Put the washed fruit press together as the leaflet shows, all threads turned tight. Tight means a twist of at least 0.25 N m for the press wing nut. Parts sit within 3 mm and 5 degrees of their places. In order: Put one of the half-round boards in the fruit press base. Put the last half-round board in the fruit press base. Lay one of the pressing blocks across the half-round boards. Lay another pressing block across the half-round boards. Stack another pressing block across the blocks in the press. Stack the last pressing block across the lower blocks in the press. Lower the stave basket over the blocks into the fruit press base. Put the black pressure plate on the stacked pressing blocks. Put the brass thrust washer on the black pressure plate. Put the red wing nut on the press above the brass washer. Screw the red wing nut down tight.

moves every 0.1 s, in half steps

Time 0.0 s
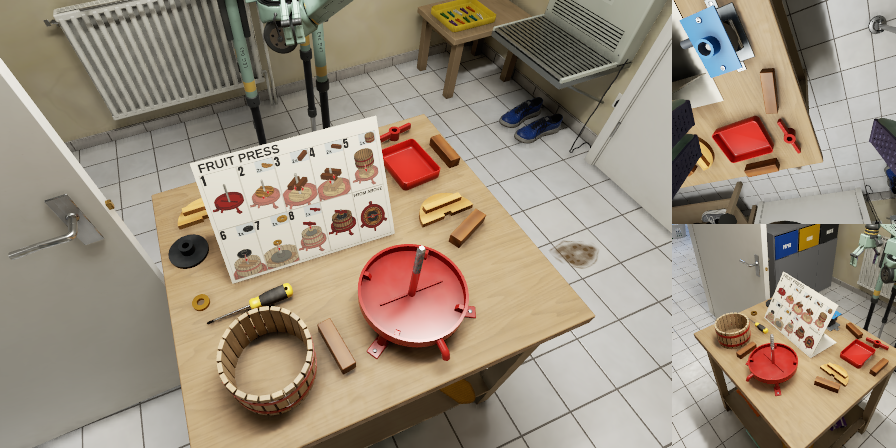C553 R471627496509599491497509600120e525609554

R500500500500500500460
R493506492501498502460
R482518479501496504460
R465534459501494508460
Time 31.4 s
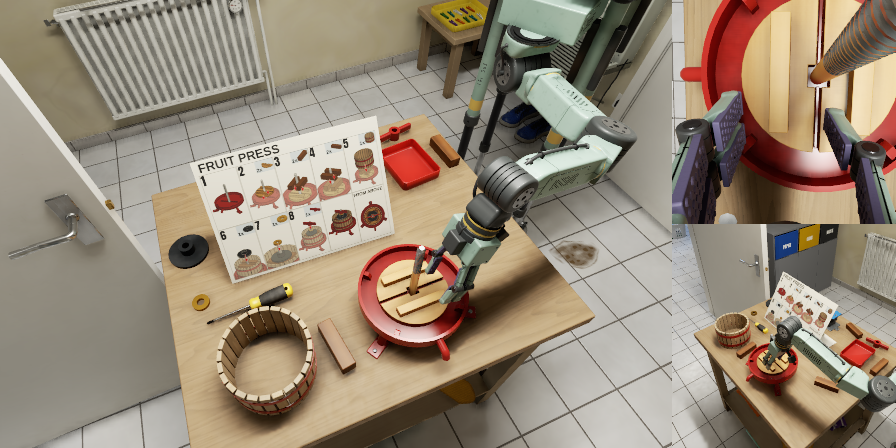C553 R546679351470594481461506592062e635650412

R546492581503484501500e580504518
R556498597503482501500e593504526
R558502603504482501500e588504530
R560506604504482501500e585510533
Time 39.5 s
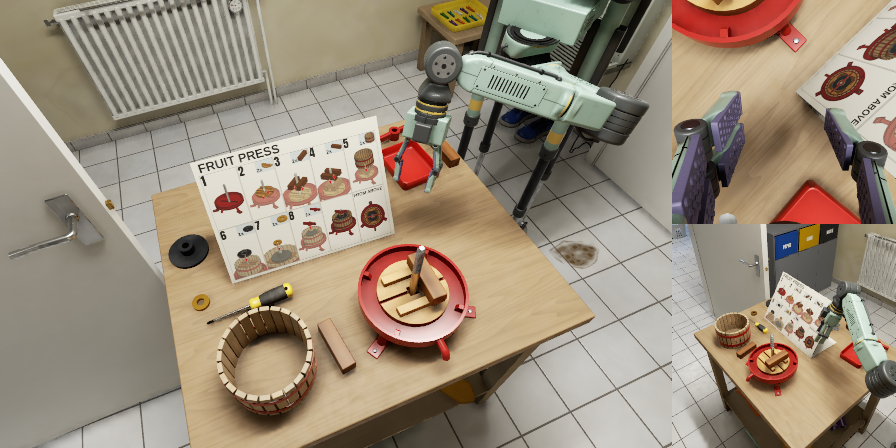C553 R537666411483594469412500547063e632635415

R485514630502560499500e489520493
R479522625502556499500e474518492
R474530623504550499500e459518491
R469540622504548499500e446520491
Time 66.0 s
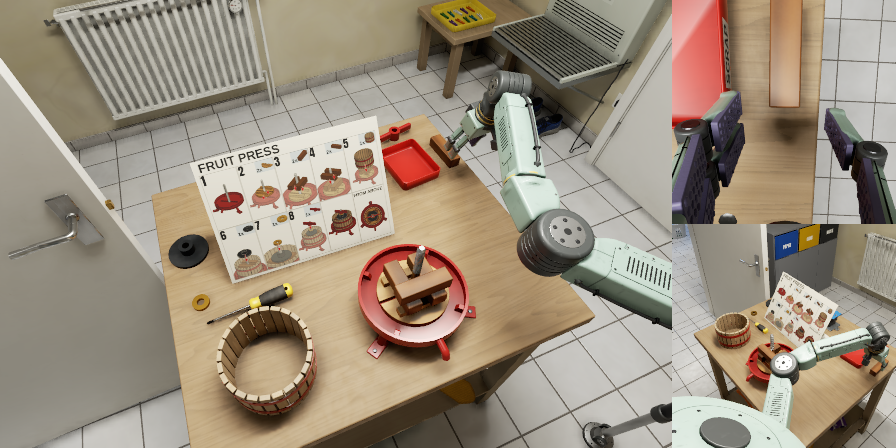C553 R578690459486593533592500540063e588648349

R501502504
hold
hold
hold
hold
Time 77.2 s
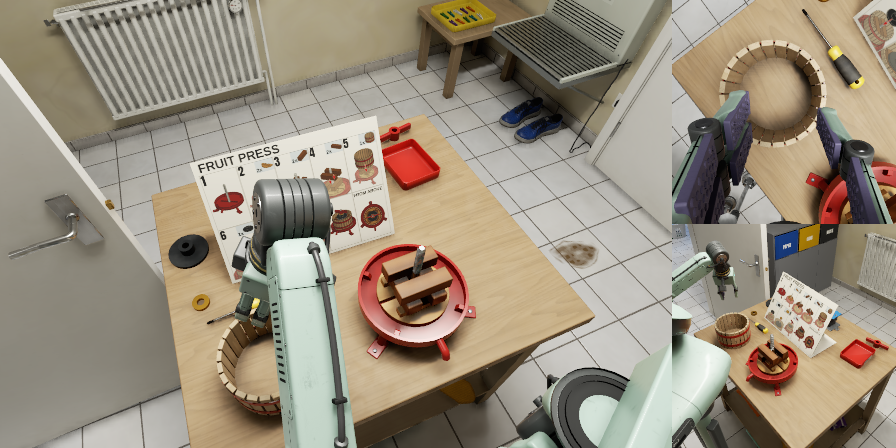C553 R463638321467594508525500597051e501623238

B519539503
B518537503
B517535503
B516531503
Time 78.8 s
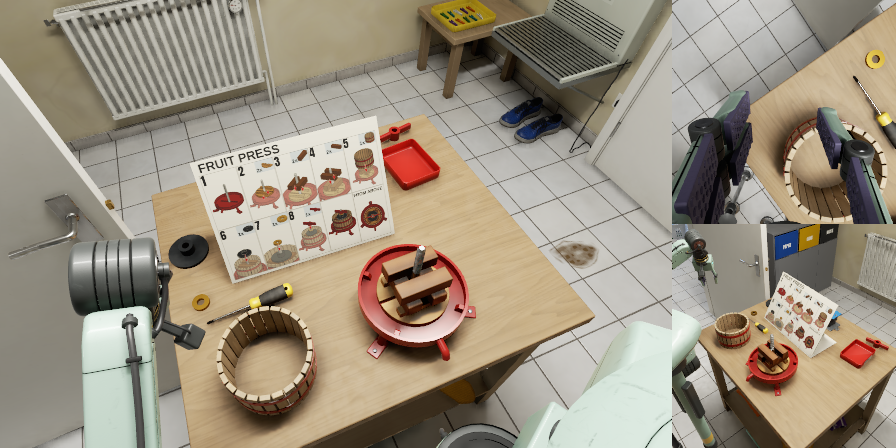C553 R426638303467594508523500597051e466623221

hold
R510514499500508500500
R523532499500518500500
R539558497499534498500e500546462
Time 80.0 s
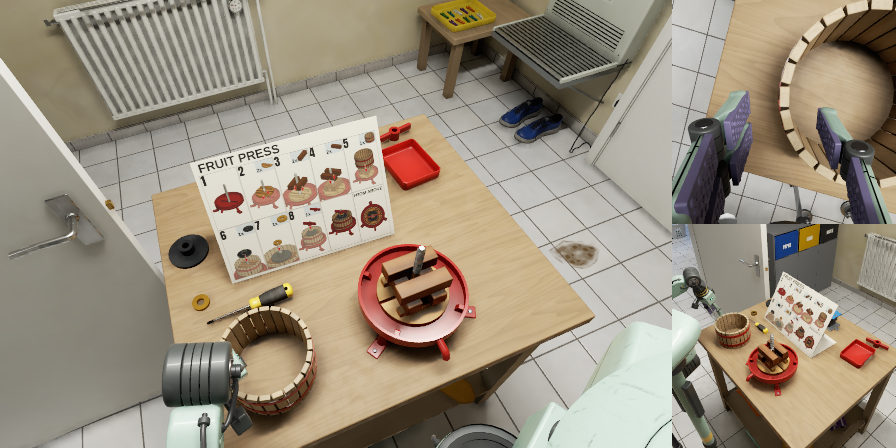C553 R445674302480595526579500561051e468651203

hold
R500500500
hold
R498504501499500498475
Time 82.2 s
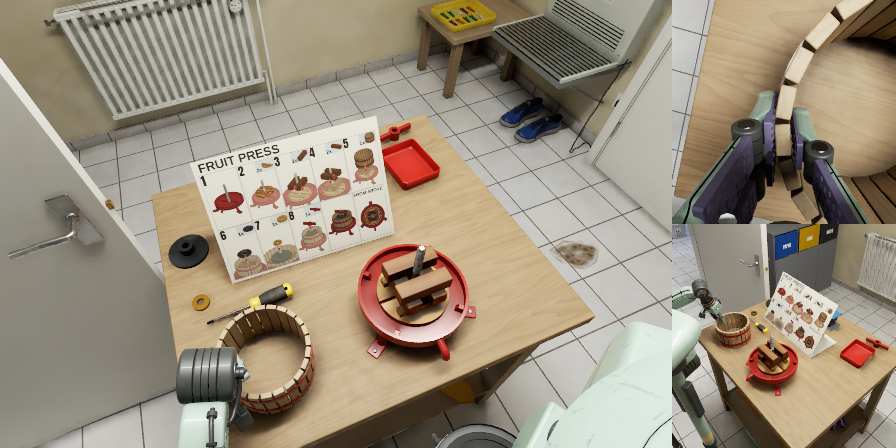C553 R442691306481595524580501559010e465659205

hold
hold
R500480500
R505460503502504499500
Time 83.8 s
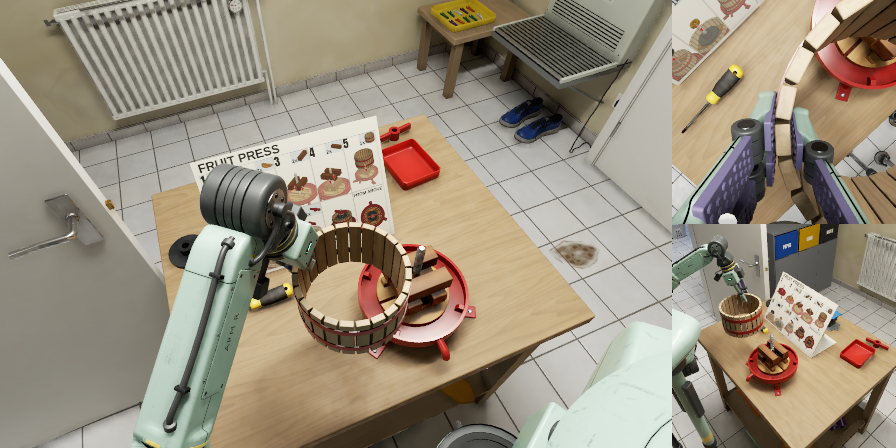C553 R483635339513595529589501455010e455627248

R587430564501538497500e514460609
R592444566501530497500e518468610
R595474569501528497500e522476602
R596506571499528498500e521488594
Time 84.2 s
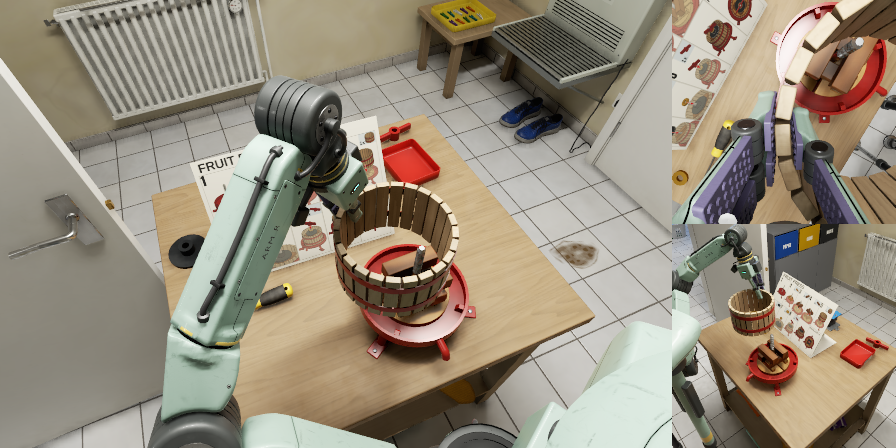C553 R503624353521595525575501433010e459619272

R589540571499536498500e516510592
R580566568499544498500e509532590
R563574555499544496500e505546578
R553570545499540496500e506546570
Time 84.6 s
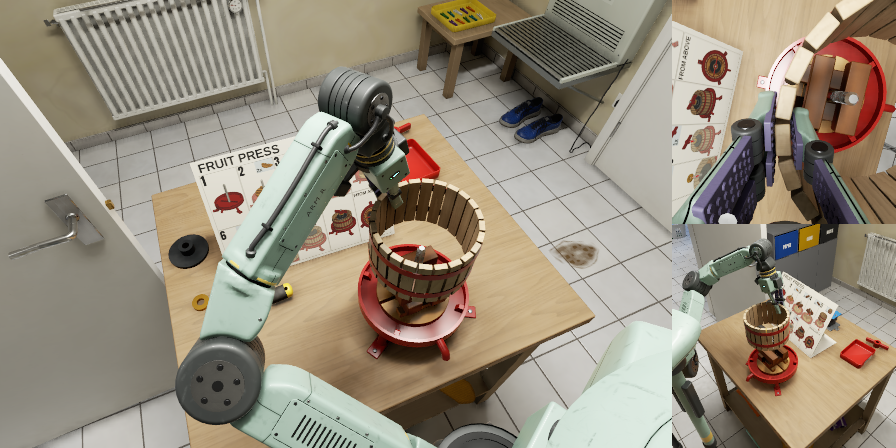C553 R521636368527595518551502414010e462623291

R534552531499528498500e505536547
R521534518497518499500e504524530
R508516506e503512516
R503502501497502499500e502504506
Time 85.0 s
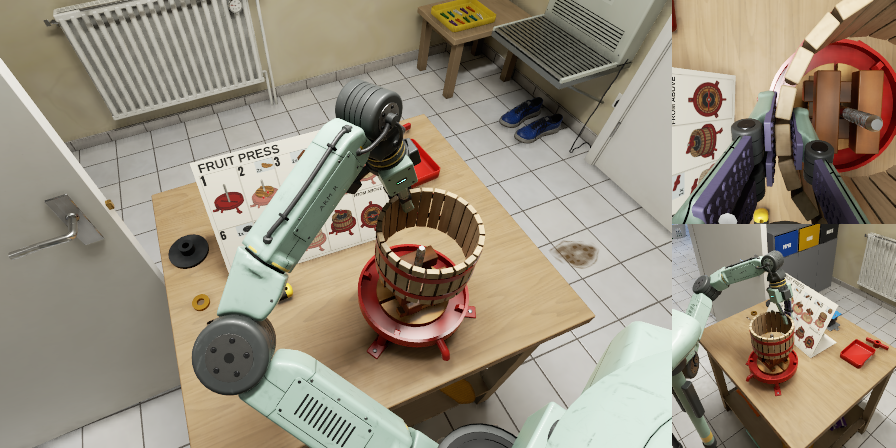C553 R526644373529595514537502407010e463629298

Re501500502
hold
R499498498495500497500
hold
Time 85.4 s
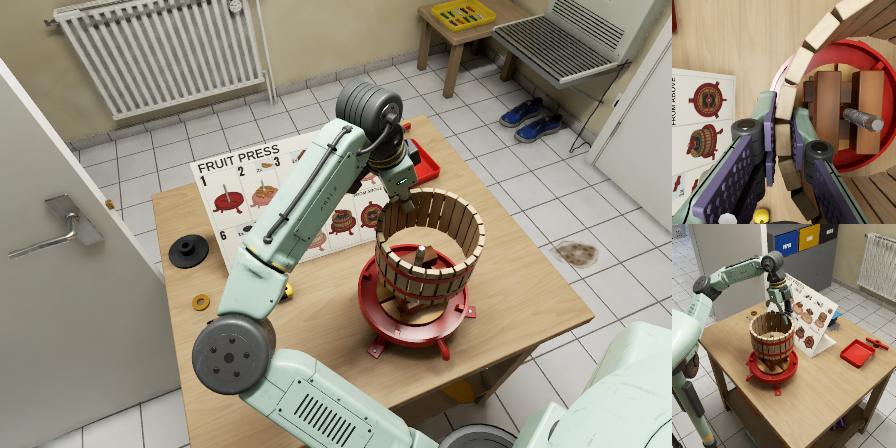C553 R526644373530595514537502407010e463629299

R497506499496502499500
R497522499494506500500
R497542499494510500500
R498554501e489528499
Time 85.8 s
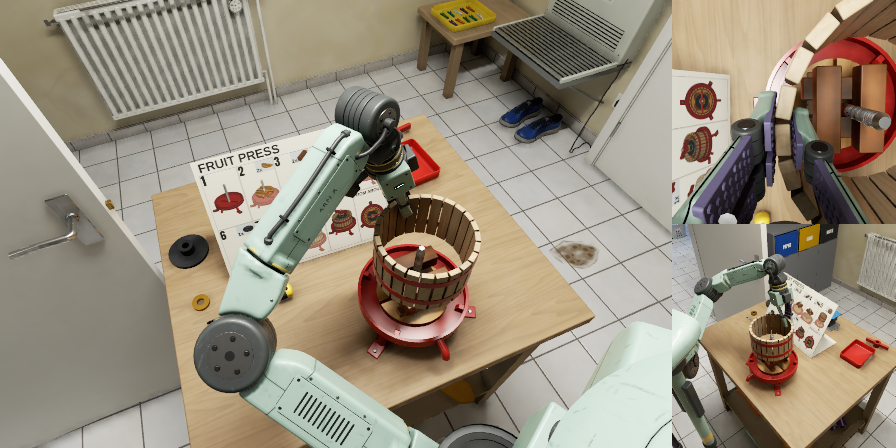C553 R526650373529595510533500406010e462632300

R499562498496502499500e487528494
R499570496496502499500e485534494
R499568498
R499560498
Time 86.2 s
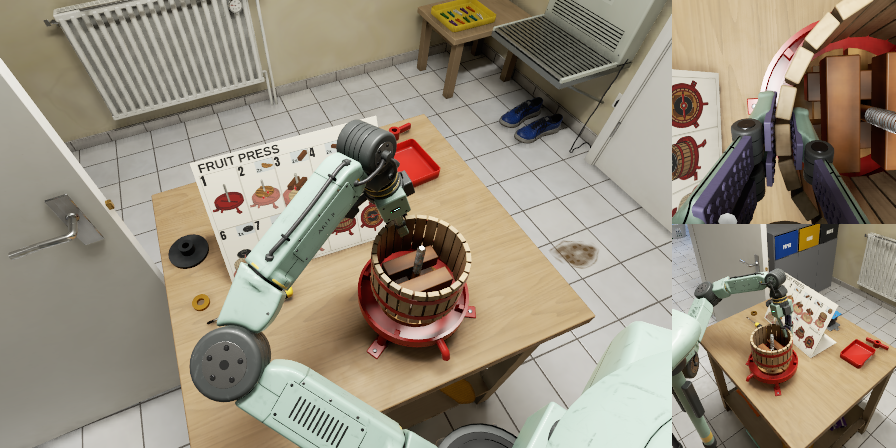C553 R526665373529595510532500405010e459640298

R501548497
R501534497
R499526498e497508497
R499522498
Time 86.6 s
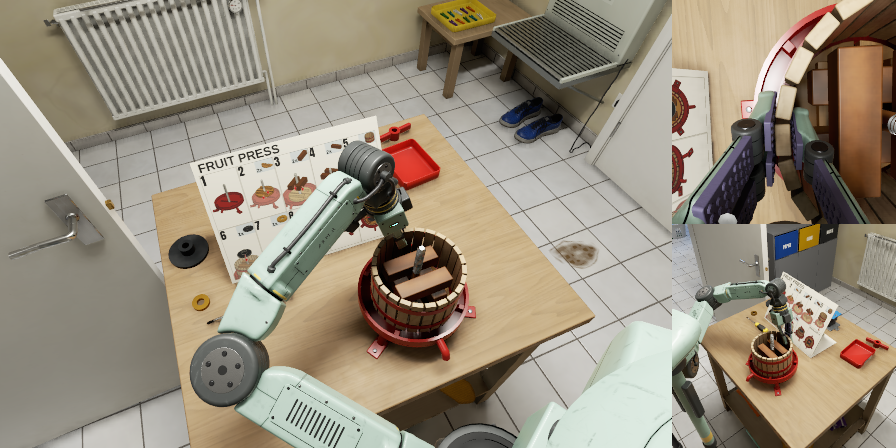C553 R526674372529595510532500405010e457645297

R499516498
hold
hold
R499500503
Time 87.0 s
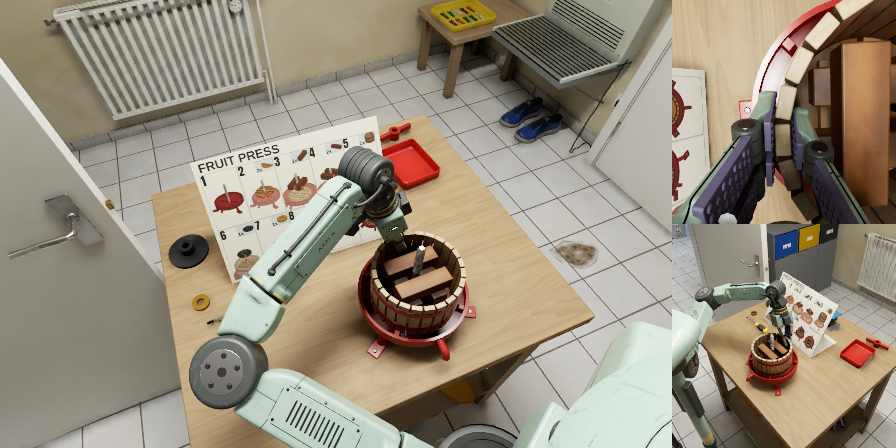C553 R526676372529595510532500405010e457645297

R499500504
R499502504
R499504504
hold
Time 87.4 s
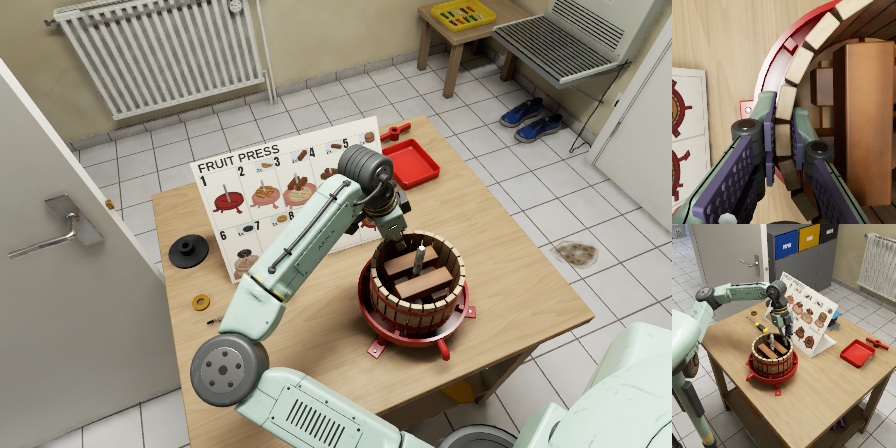C553 R526676373530595509532499405010e457646298

R501504502
hold
hold
R501506502501500502510
R501504502503500501509
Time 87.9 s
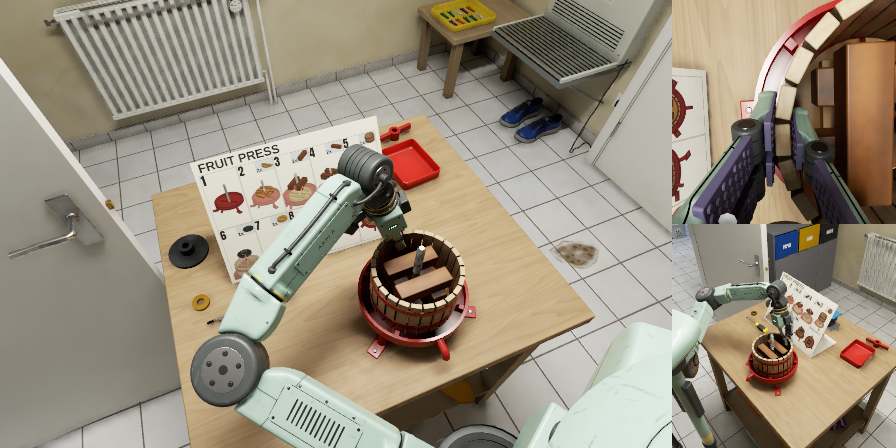C553 R526676373529595509531500405010e457645298

R501504502500500500500
R500496500
R499476498
R500452500500500500540
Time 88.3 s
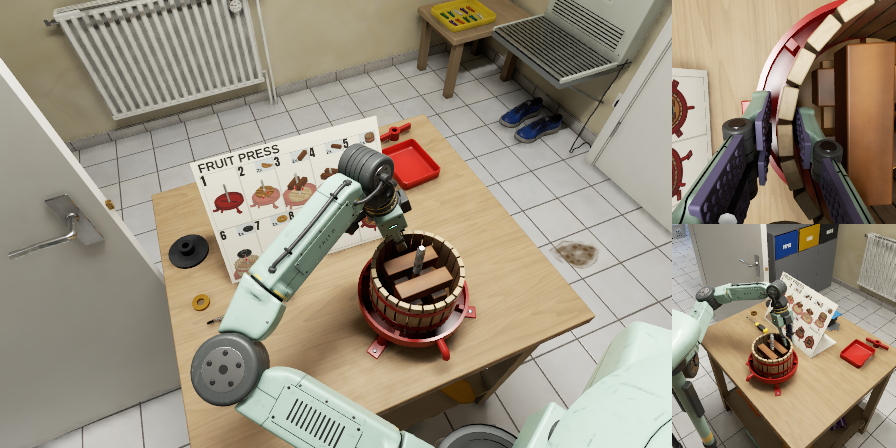C553 R526675373529595510531500405019e457645298

R500432500500498500540e513460506
R492422501500496500540e510458499
R467440503500490500540e502470487
R439468506500480500535e490486472
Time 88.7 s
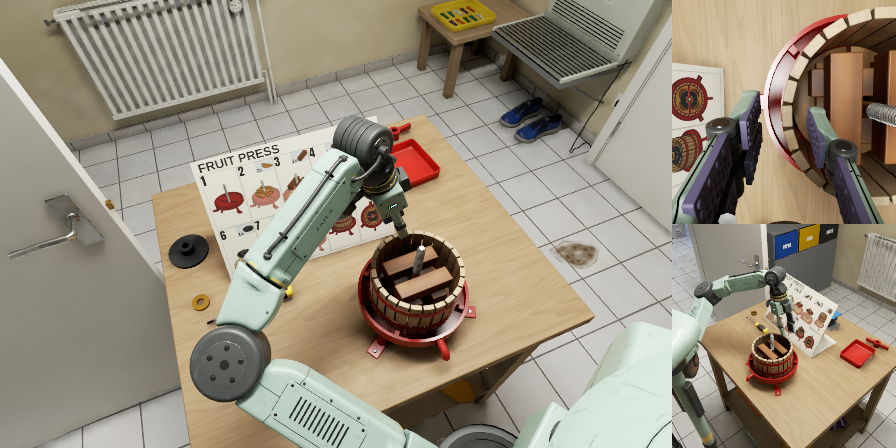C553 R523660373529595511535500406039e459637297

R408486510500470500500e483494457
R384492512500462500500e480496448
R375494510500460500500e481500449
R372494509500458500500e484498453
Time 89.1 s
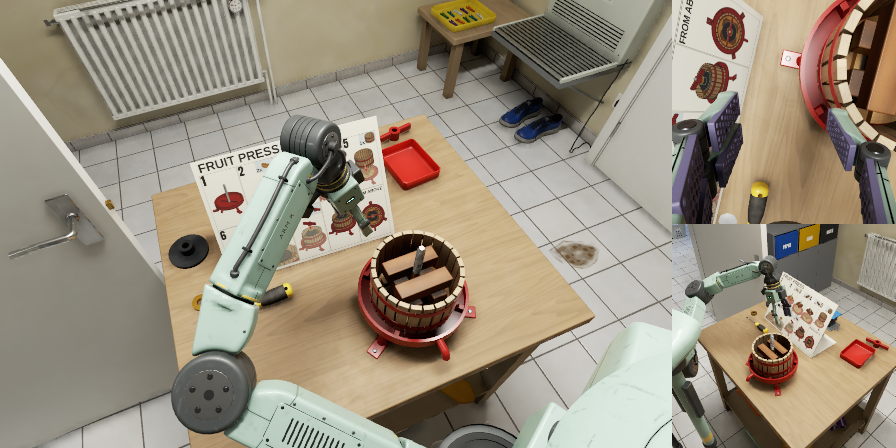C553 R500658375525595518558500418066e455637287

R372494507500456500500e488498458
R375494506501456502500e492494463
R374494502501456502500e494490464
R374494500501454502500e496490470
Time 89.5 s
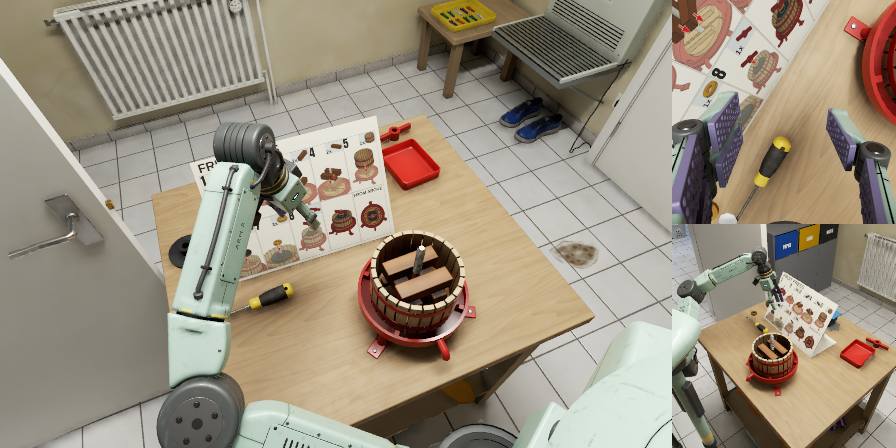C553 R472656376519595525581500442066e453635279

R377496497501454502500e498492475
R373496494501452502500e499492477
R373496488502452499500e498494482
R377500484501450502500e499492485
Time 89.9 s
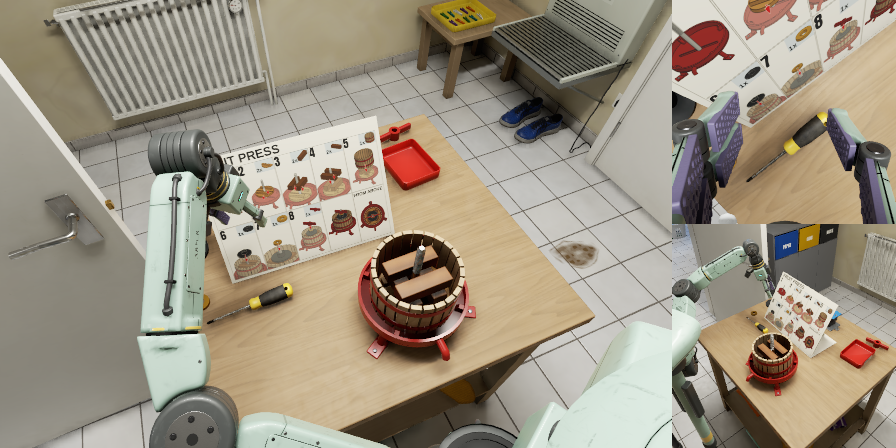C553 R445655375509595530596499473066e453634275

R377514491501444502500e501494491
R380528500501438502500
R391550515501434502500
R401570531501430502500
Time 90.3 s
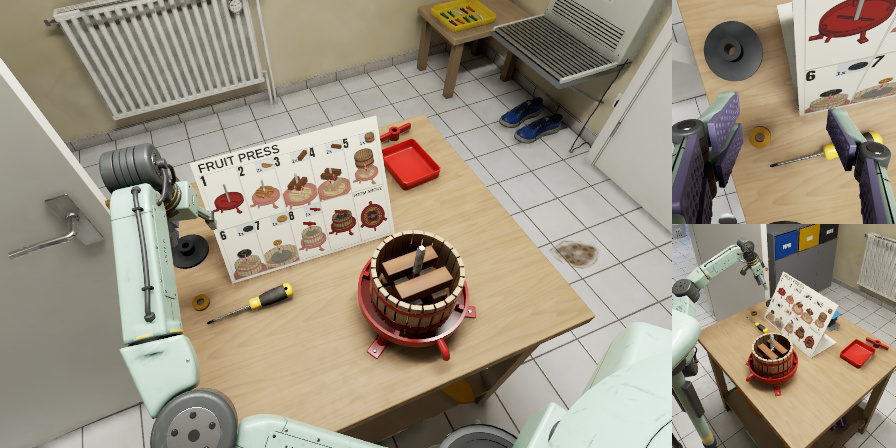C553 R419661374495595531598499518066e453635276

R420586544501432502500e505524551
R435592551501434502500e510526560
R456586551501444502500
R471574546501456502500
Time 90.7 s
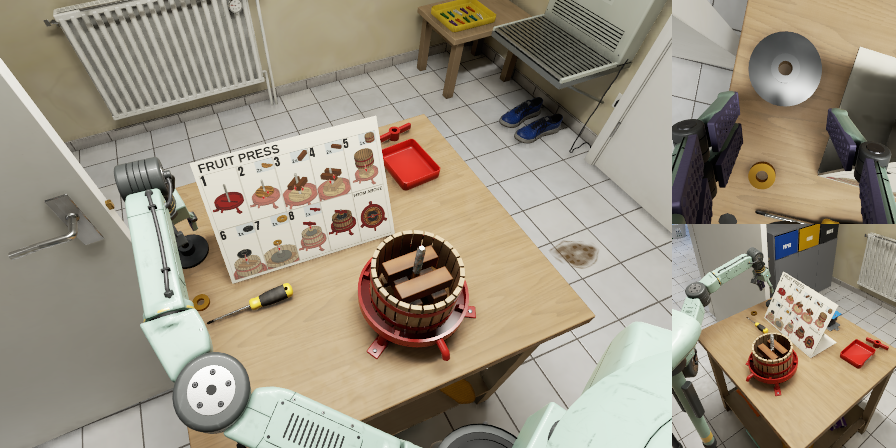C553 R404680383482595525579499561066e455641289

R482556535501468502500
R490538527501478502500
R497518516
hold
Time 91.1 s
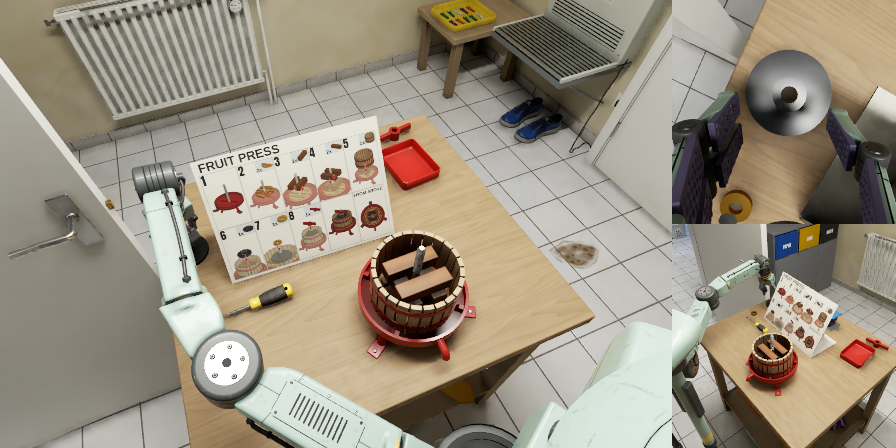C553 R401688389477595521568500574066e457645297

hold
hold
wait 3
R501502502
hold
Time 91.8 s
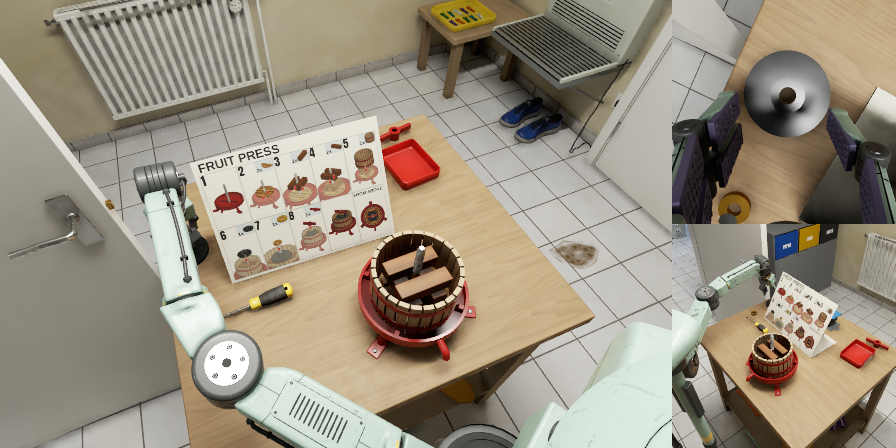C553 R401689389477595522568500573066e457645296

hold
hold
R499524504500500500492
R497548509500500500485
R492564515
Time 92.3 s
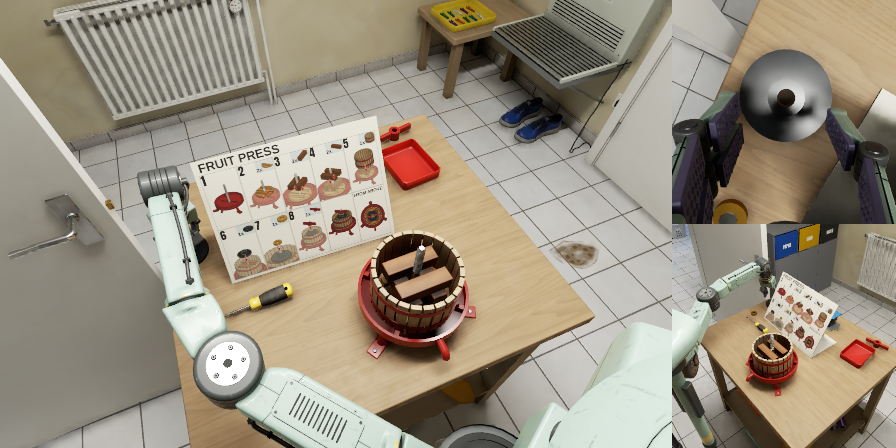C553 R401694390477595522568500573062e457648297

R488562515e506526523
R489548510500498500500e505520521
R494530506500498500477e503514514
R497512503500500500500
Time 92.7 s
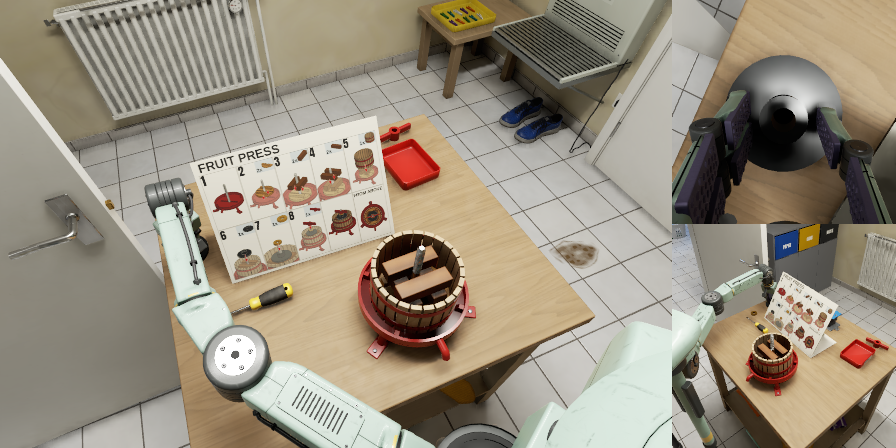C553 R399704393477595521567500574047e458652301

hold
hold
R500498500
hold
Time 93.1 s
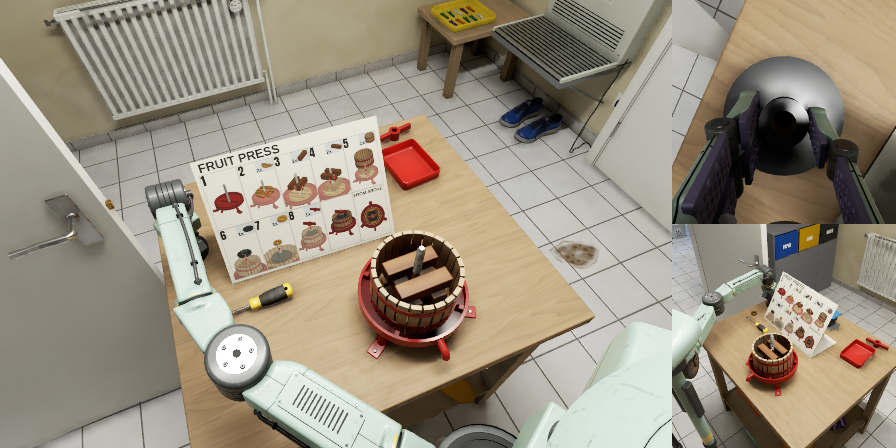C553 R399705393477595521567500574035e458653302

hold
R500498500500500500490
R500496500
R500484500500504500500
R500464500500508500500
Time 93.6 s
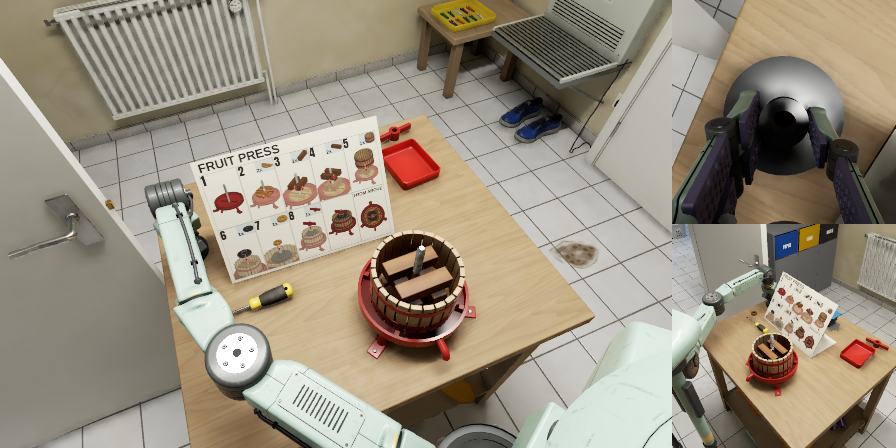C553 R399704393478595521568500573035e458653302

R503430497501518502500
R508400491501526502500
R517386475500530500500e496446470
R529388461500530500500e487444448
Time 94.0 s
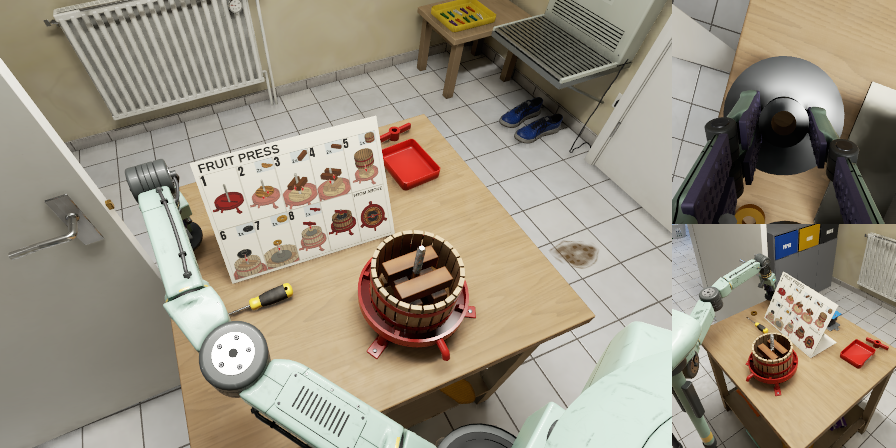C553 R401683389482595525582500558035e457641296

R539402440500526500500e478450417
R549414427500522500500e476458398
R560428414500518500500e478466389
R568438414499514498500e486472395
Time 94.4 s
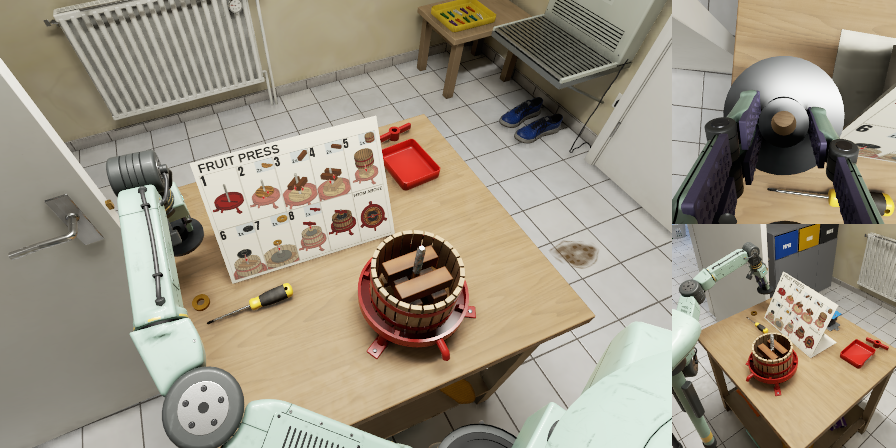C553 R411667376485595528589501546035e453635279

R578444417499514498500e494472401
R585446425499516498500e500476413
R596450434499518498500e506478422
R602456447499520498500e508480436
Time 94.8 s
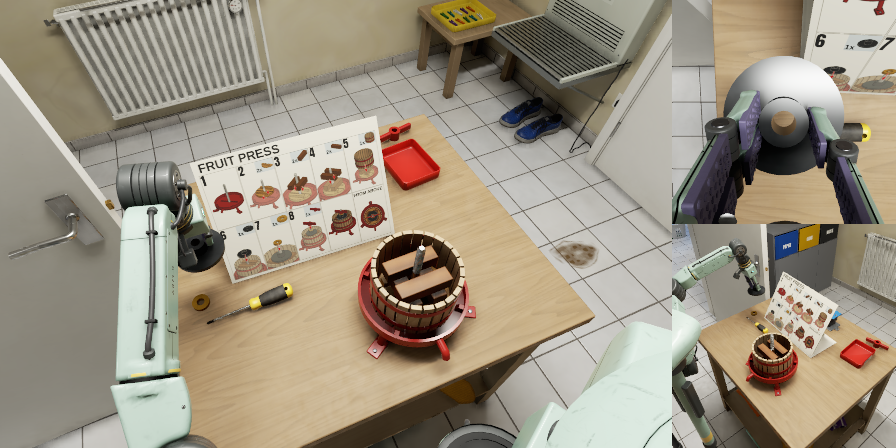C553 R429656360488595530594501535035e453630259

R611464459499520498500e507484453
R618468469499522498500e508486466
R622474480499522498500e507486483
R621480491499522498500e506488498
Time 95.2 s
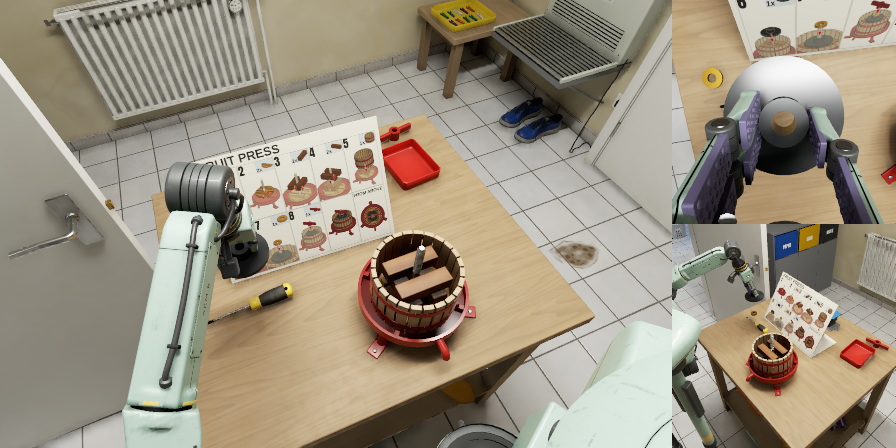C553 R454649353493595531598501519035e455626251

R626484500499522498500e506486513
R625486507499522498500e506484523
R628488510499524498500e496502544
R624488511499522498500e493510559
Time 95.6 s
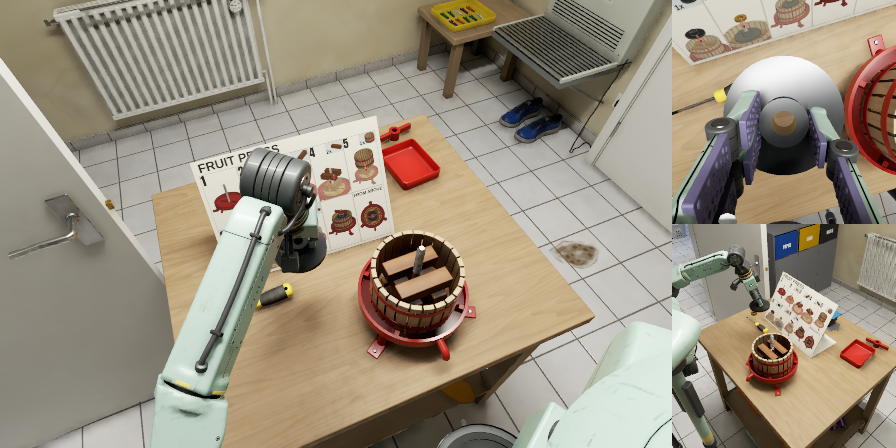C553 R481647354498595531600501502035e456624256

R624490511502522499500e501498561
R623488507502520499500e511480551
R608488502499514498500e510488554
R590488497499510498500e506500557
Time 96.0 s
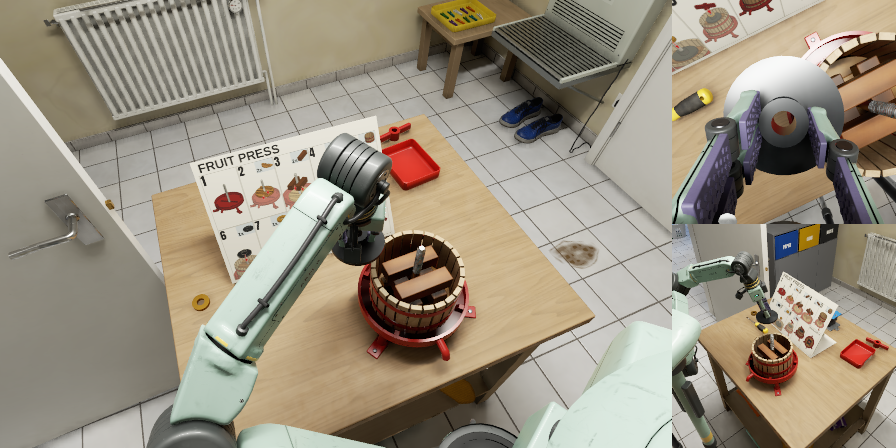C553 R507645355503595531599501488035e457622268

R564492495e505502540
R542492494e507494521
R520494496
hold
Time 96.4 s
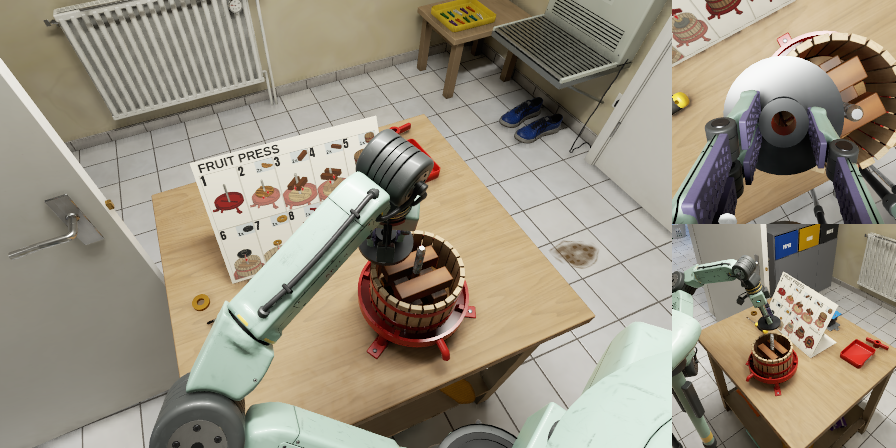C553 R517644354504595530599501486035e458621274

R500496500
R500496500
R504496499
R520496497
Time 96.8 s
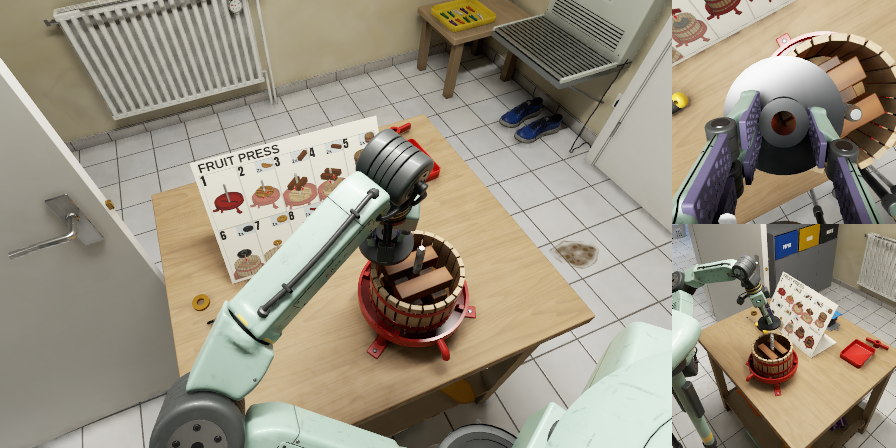C553 R517644354504595530599500486035e458621274

R542496494
R561496492e511494540
R568496490e513498551
R554502492
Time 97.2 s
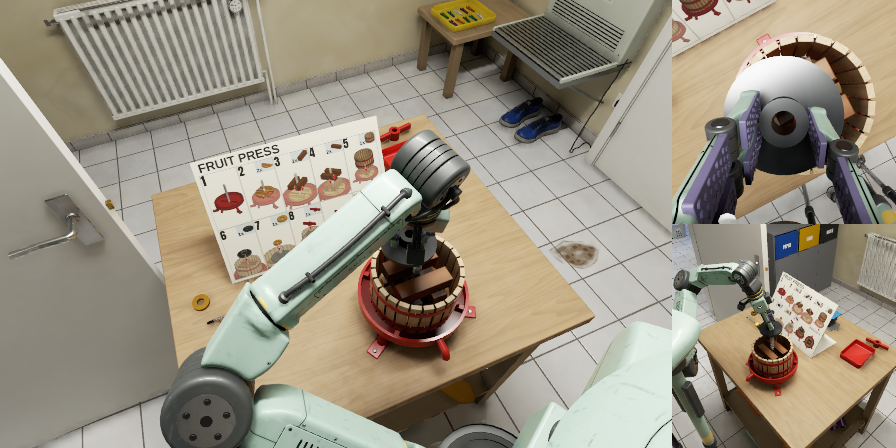C553 R528644353504595531599501486035e461619282

R534508495
R516514497
R504518499
R500526500
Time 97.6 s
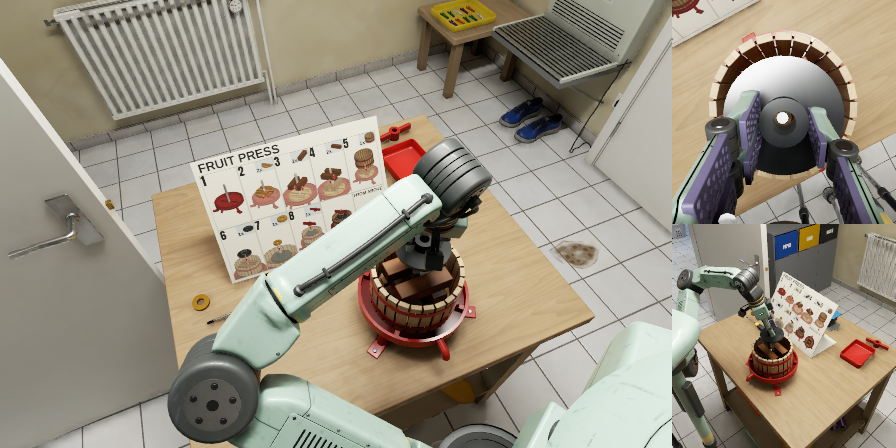C553 R533647352504595531599500486035e462619284

R499534498e487532513
R500544500e482550523
R500554500
R500554500
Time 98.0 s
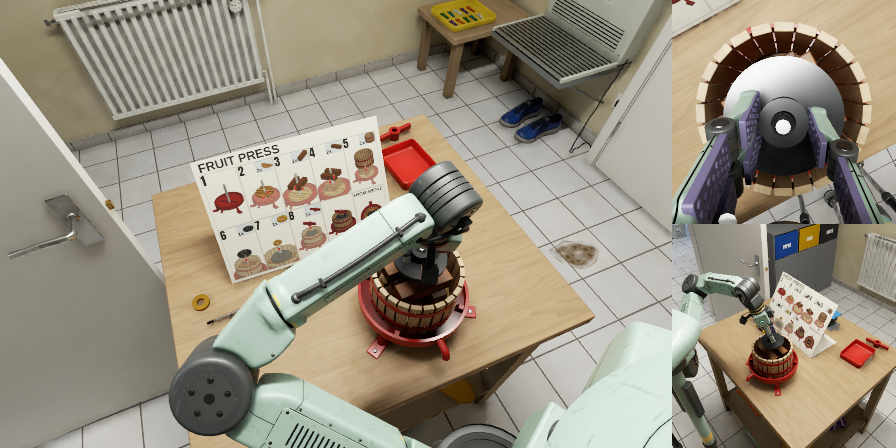C553 R533657352504595531599500486035e459627287

R500546500
R500534500
R500524500
hold
